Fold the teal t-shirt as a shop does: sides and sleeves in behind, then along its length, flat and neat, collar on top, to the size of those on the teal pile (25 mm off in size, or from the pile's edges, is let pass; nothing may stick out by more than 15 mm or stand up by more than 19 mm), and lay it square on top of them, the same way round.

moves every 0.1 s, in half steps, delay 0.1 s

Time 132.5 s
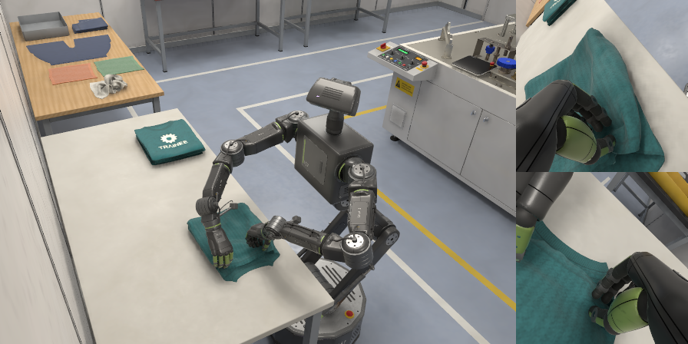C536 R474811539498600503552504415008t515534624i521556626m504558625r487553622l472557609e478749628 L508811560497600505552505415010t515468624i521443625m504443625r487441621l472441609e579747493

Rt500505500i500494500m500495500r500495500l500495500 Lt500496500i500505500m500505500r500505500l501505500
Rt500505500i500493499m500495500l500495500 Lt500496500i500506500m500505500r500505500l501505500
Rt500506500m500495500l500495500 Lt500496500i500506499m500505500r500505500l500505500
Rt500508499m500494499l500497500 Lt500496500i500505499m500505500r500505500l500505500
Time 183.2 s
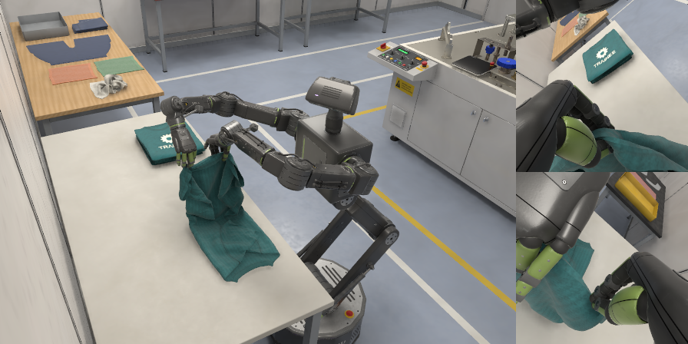C536 R438743599499600501551502414000t516545624i522550626m507552627r487547621l472549609e469717671 L466746617495599511551512415000t516469623i521455624m505456624r488453622l472397603e532706534

hold
hold
hold
hold
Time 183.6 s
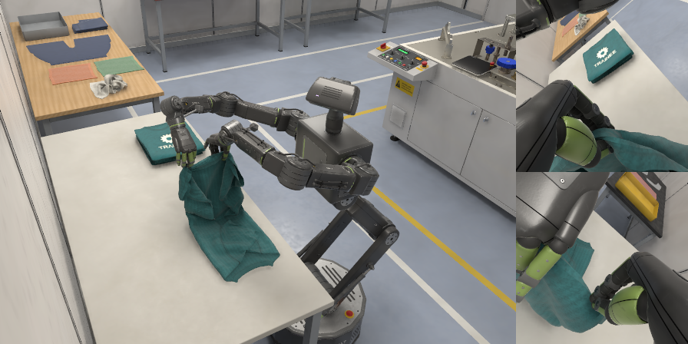C536 R438743598499600502551502414000t516545624i522550626m507552627r487547621l472549609e469717671 L466746616494599511551512415000t516469623i521455624m505456624r488453622l472397603e531706535

L504498500
R504498498 L506498498
hold
hold
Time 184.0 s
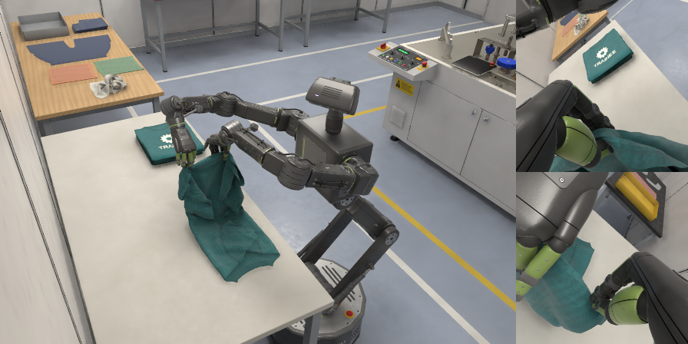C536 R438743598499600502551502414000t516545624i522550626m507552627r487547621l472549609e469717671 L466746616494599511551512415000t516469623i521455624m505456624r488453622l472397603e531706535

hold
hold
hold
hold
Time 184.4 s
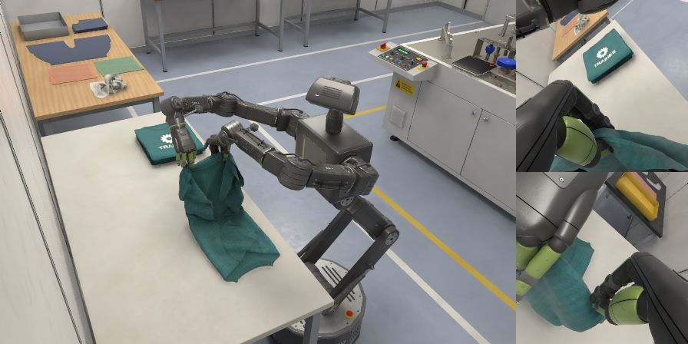C536 R438743598499600502551502414000t516545624i522550626m507552627r487547621l472549609e469717671 L466746616494599511551512415000t516469623i521455624m505456624r488453622l472397603e532706535

hold
hold
hold
hold
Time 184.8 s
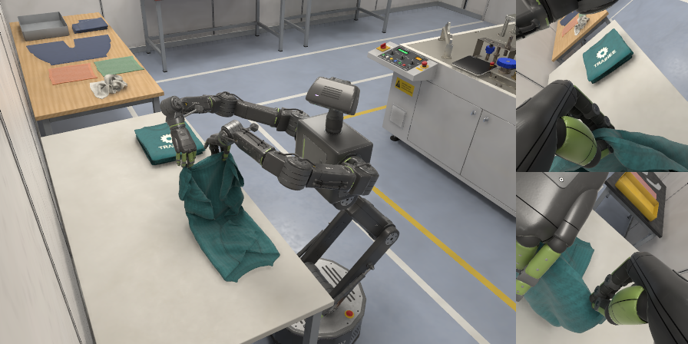C536 R438743598499600502551502414000t516545624i522550626m507552627r487547621l472549609e469717671 L466746616494599511551512415000t516469623i521455624m505456624r488453622l472397603e532706535

hold
hold
hold
hold
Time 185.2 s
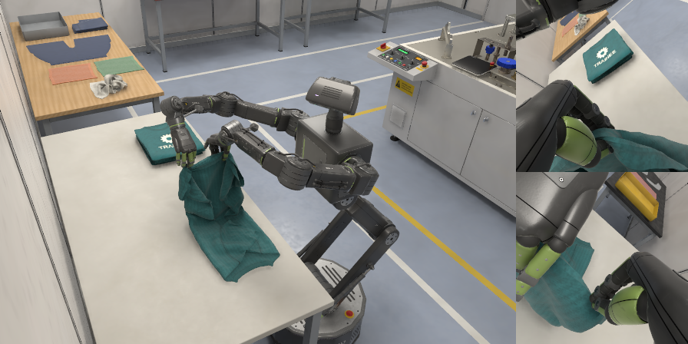C536 R438743598499600502551502414000t516545624i522550626m507552627r487547621l472549609e469717671 L466746616494599511551512415000t516469623i521455624m505456624r488453622l472397603e532706535

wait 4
R504498498 L504496498
R506498498 L504496496 B500499500
R506498496 L506498494 B500498500
R506496494 L506498496 B500497500
R505496492 L506498494 B500496500
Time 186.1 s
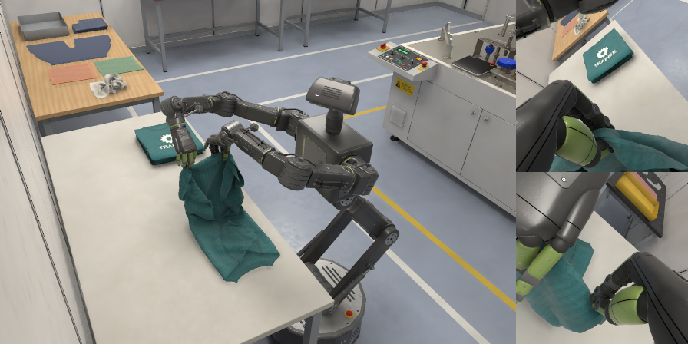C536 R438743598499600502551502414000t516545624i522550626m507552627r487547621l472549609e468717671 L466746616494599511551512415000t516469623i521455624m505456624r488453622l472397603e532706535

R507498491 L507498491 B500495500
R509498491 L509498489 B500494500
R509498487 L509496487 B500494500
R509496485 L509496485 B500493500
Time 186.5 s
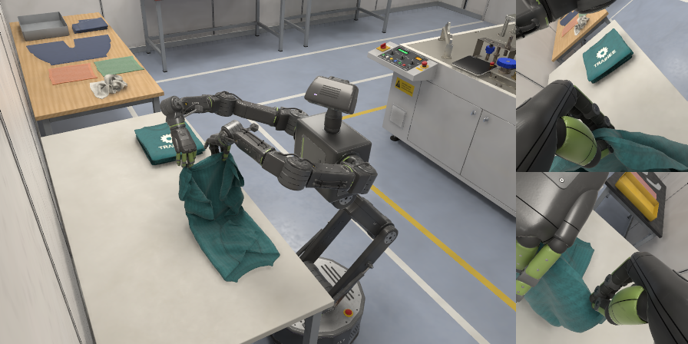C536 R438743598499600502551502414000t516545624i522550626m507552627r487547621l472549609e467717672 L466746616494599511551512415000t516469623i521455624m505456624r488453622l472397603e532706535

R511496485 L511498485 B500492500
R513498485 L511498483 B500491500
R513498483 L511498483 B500490500
R513498481 L513498481 B500489501
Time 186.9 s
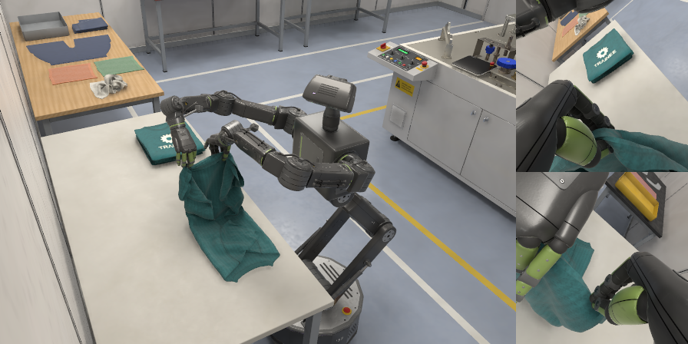C536 R439743598499600502551502414000t516545624i522550626m507552627r487547621l472549609e466717674 L466746616494599511551512415000t516469623i521455624m505456624r488453622l472397603e532707535

R512498479 L512496479 B500489501
R512498479 L514496479 B500488500
R514498477 L516498477e515496483 B500488500
R514498477 L514498477 B500487500
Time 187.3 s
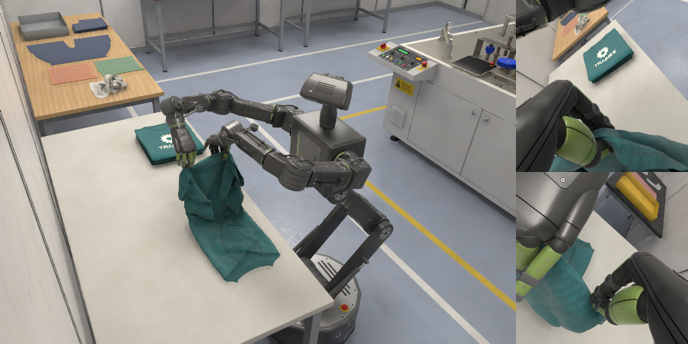C536 R438743598499600502551502414000t516545624i522550626m507552627r487547621l472549609e464716675 L466746616494599511551512415000t516469623i521455624m505456624r488453622l472397603e532707535

R516496475 L514498475 B500486500
R516496475 L516498475 B500486500
R516498475 L516498475 B500486500
R516498473 L516498473 B500485500
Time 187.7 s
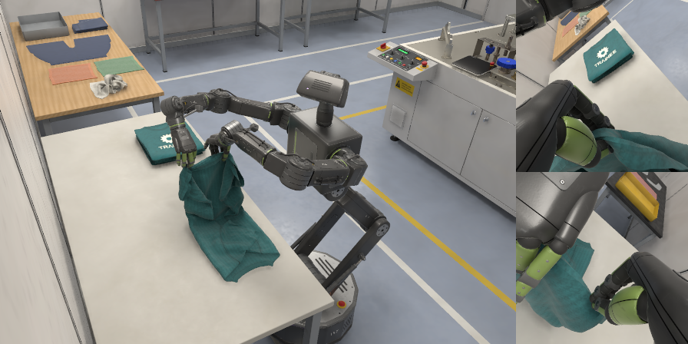C536 R439743598499600502552502414000t516545624i522550626m507552627r487547621l472549609e461716677 L466746616494599511551512415000t516469623i521455624m505456624r488453622l472397603e533707536

R518498473 L516496471 B500484500
R516498473 L516496473 B500484500
R516498473498500500500 L518498473 B500483500
R518498471 L518500471 B500483501
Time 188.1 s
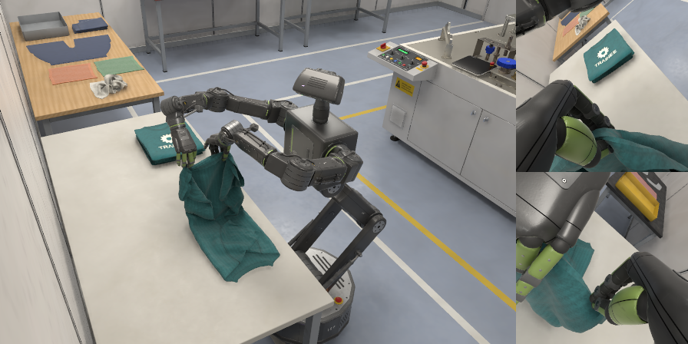C536 R439743598499600502552502414000t516545624i522550626m507552627r487547621l472549609e459715679 L466746616494599511551513415000t516469623i521455624m505456624r488453622l472397603e534708537

R518498473 L518498471e521500482 B500483501
R518498471 L518498473 B500483500
R518496471 L518496471 B500483500
R518498471 L518496471 B500483500
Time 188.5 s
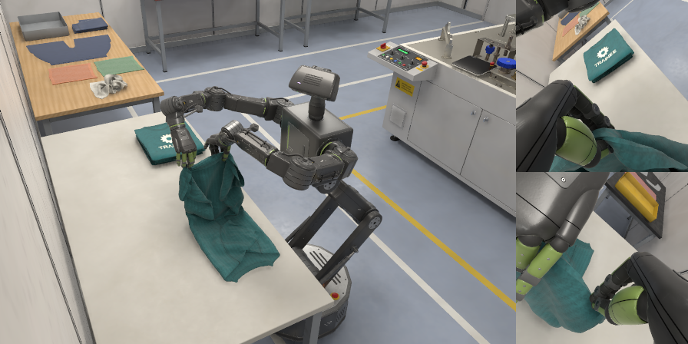C536 R439743598499600501552502414000t516545624i522550626m507552627r487547621l472549609e456715680 L467746616494599511551512415000t516469623i521455624m505456624r488453622l472397603e536709539

R516498471 L518498471 B500483500
R516498473 L516500471 B500483500
R518498473 L516498473 B500483500
R518498473 L518496473 B500483500
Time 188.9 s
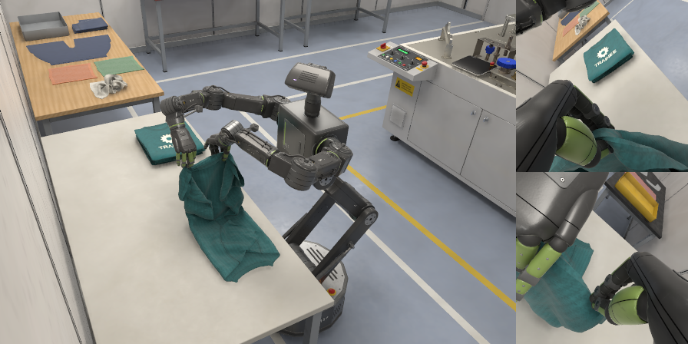C536 R439743598499600501552502414000t516545624i522550626m507552627r487547621l472549609e454715682 L466746616494599511551513415000t516469623i521455624m505456624r488453622l472397603e537711542

R518498473 L518496473 B500484500
R516498473 L516498473e523502486 B500484500
R516498473 L516498473 B500484500
R516498475 L516498473 B500484501
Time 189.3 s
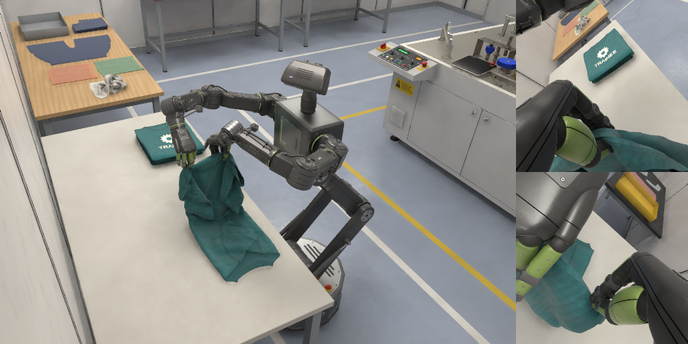C536 R439743598499600501552502414000t516545624i522550626m507552627r487547621l472549609e453714682 L467746616494599511551513415000t516469623i521455624m505456624r488453622l472397603e539713545

R514498477 L516498477 B500484501
R514498477 L514498477 B500485500
R514498477 L514498477 B500486500
R516498477 L514498477 B500486500
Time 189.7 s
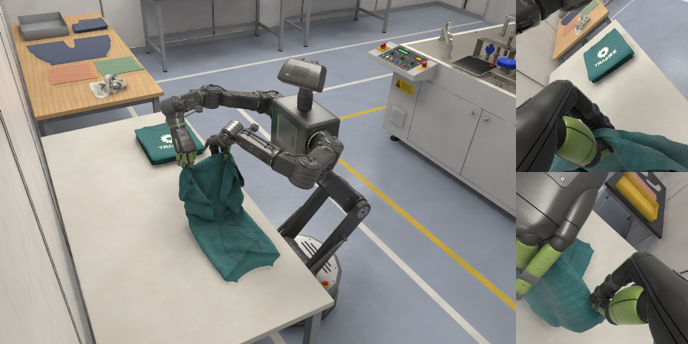C536 R438743598499600501552502414000t516545624i522550626m507552627r487547621l472549609e452714683 L467746616494599511551513415000t516469623i521455624m505456624r488453622l472397603e541714548

R514498479 L514498477 B500486500
R513498481 L513498481 B500487500
R513498483 L511498483 B500488500
R511496483 L511498483 B500489500
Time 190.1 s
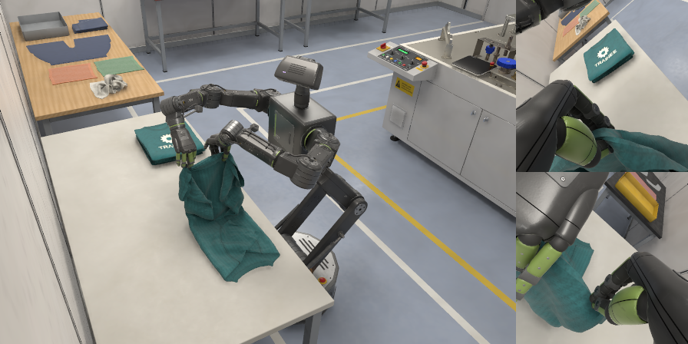C536 R439743598499600501552502414000t516545624i522550626m507552627r487547621l472549609e452714683 L467746616494599511551513415000t516469623i521455624m505456624r488453622l472397603e542716551

R511496483 L511496483 B500489500
R511498485 L511496485 B500490500
R511498489500500500500 L511498487e512496497 B500491500
R507498489 L509498489 B500492500
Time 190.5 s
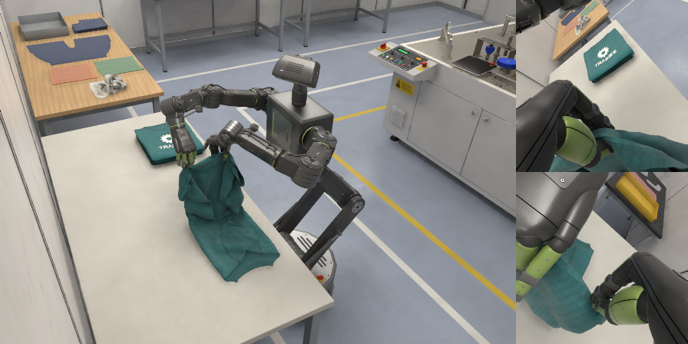C536 R439743598499600501552502415000t516545624i522550626m507552627r487547621l472549609e452713683 L466746616494599511551513415000t516469623i521455624m505456624r488453622l472397603e543718554

R509498489 L507496489 B500492501
R507498491 L507498489 B500493501
R506498494 L506498494 B500494500
R506498496 L506498496 B500495499
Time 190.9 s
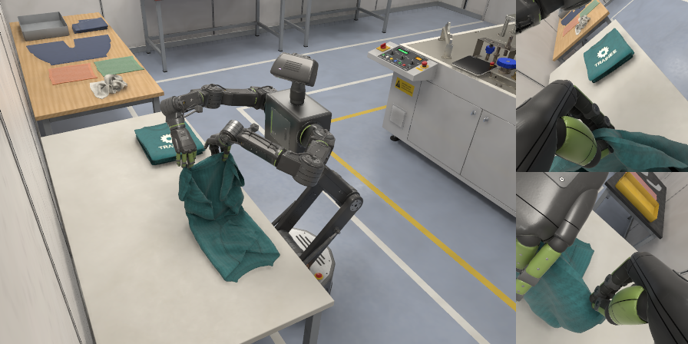C536 R439743598499600502552502415000t516545624i522550626m507552627r487547621l472549609e453713682 L467746616494599511551513415000t516469623i521455624m505456624r488453622l472397603e544717556

R506498498 L506498496 B500496500
R506498498 L504498498 B500496500
L504498498
R502498502 B500499500
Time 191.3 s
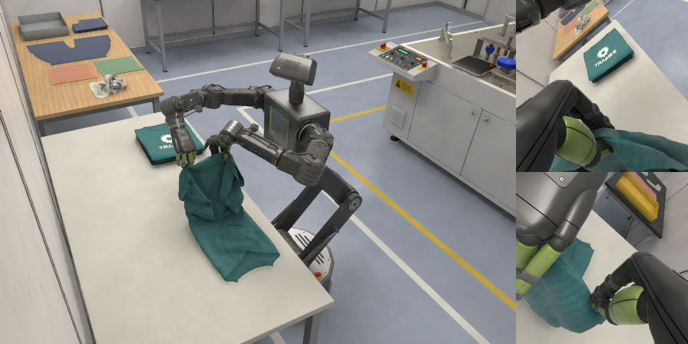C536 R439743598499600502552502414000t516545624i522550626m507552627r487547621l472549609e453713682 L467746616494599511551513415000t516469623i521455624m505456624r488453622l472397603e545718557

L502496502
hold
hold
hold
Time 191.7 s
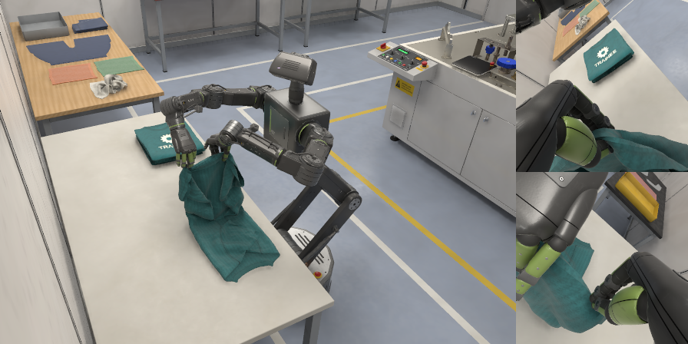C536 R439743598499600502552502414000t516545624i522550626m507552627r487547621l472549609e454713682 L467746616494599511551513415000t516469623i521455624m505456624r488453622l472397603e545718557

hold
hold
R495498516498500500500 L495498514498500498500
R486500531496500498500 L486500529496500498500
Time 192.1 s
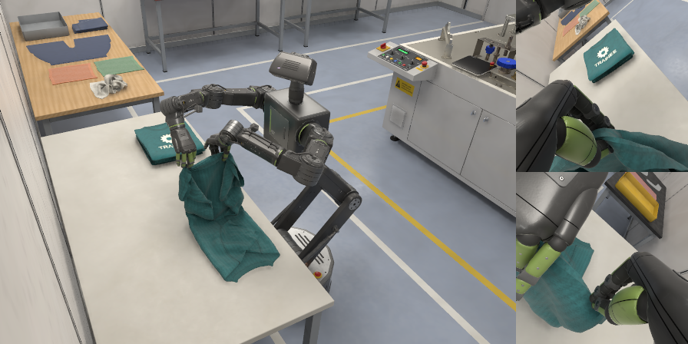C536 R439743598499600502552502414000t516545624i522550626m507552627r487547621l472549609e454713682 L467746616494599511551512415000t516469623i521455624m505456624r488453622l472397603e545718557

R476504548494500496500 L474504548492500497500
R470510558494500496500 L468508559490500495500
R469514563494500496500 L466512561490500495500e444478530
R468516559494500496500 L468514559490500497500e446476534
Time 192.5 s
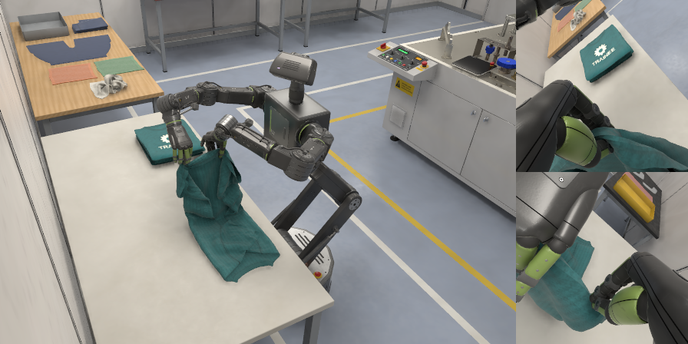C536 R434744606500600498552498414000t516545624i522550626m507552627r487547621l472549609e445715694 L462748624497600506551506414000t516469623i521455624m505456624r488453622l472397603e535715561

R470518556494500496500 L470516558490500497500e445480538
R470520556494500496500 L470520558492500497500e443486540
R470524556494500496500 L468522555492500497500e445488542
R470526554492500497500 L470524554490500497500
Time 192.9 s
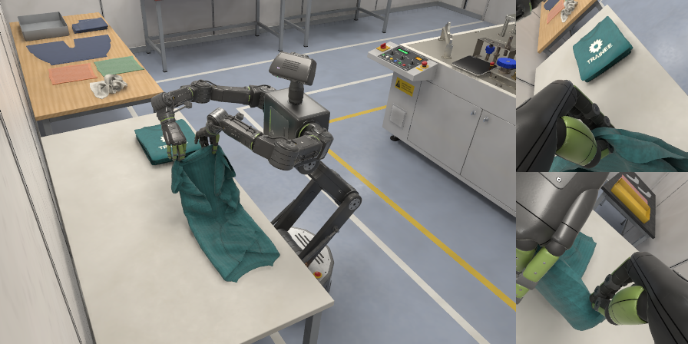C536 R426749618503600493551493415000t516545624i522550626m507552627r487547621l472549609e439720707 L454752636501600499551499414000t516469623i521455624m505456624r488453622l472397603e523710569

R472532552492500497500 L472530552490498497500
R474534550494500496500 L472532550492498497500
R476540548494500496500 L474534548492500497500
R475542546494500496500 L475538546492500497500
